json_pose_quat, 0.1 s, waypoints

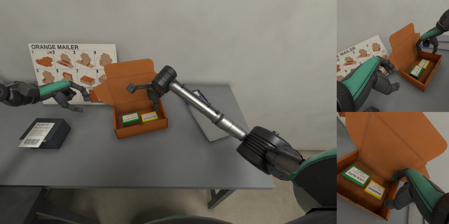R 562 -91 962, 1 0 -100, 100 7 1, 63, tips 15 8 125, 24 85 125, 7 86 126, -9 39 66, -22 39 60. L 544 173 1040, 2 -39 -92, -87 45 -21, 32, tips 15 -23 125, 24 -70 125, 6 -71 125, -10 -40 66, -22 -39 59. Base. Head -16 46. Camera 91 -22 1415, 65 -19 -74, -27 -96 1
{"right": {"position": [0.562, -0.091, 0.962], "rotation": [0.003, 0.683, 0.730, 0.006], "gripper": 0.063, "thumb": [0.015, 0.008, 0.125], "index": [0.024, 0.085, 0.125], "middle": [0.007, 0.086, 0.126], "ring": [-0.009, 0.039, 0.066], "little": [-0.022, 0.039, 0.060]}, "left": {"position": [0.544, 0.173, 1.040], "rotation": [0.092, 0.494, -0.846, 0.179], "gripper": 0.032, "thumb": [0.015, -0.023, 0.125], "index": [0.024, -0.070, 0.125], "middle": [0.006, -0.071, 0.125], "ring": [-0.010, -0.040, 0.066], "little": [-0.022, -0.039, 0.059]}, "base": [0.000, 0.000, 0.000], "head": [-0.271, 0.797]}

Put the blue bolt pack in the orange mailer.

{"right": {"position": [0.561, -0.173, 0.961], "rotation": [0.002, 0.697, 0.717, 0.006], "index": [0.024, 0.086, 0.125], "middle": [0.006, 0.085, 0.126], "ring": [-0.009, 0.040, 0.066], "little": [-0.021, 0.039, 0.060]}, "left": {"rotation": [0.090, 0.493, -0.847, 0.178], "thumb": [0.014, -0.023, 0.124], "little": [-0.021, -0.039, 0.059]}, "head": [-0.266, 0.797]}
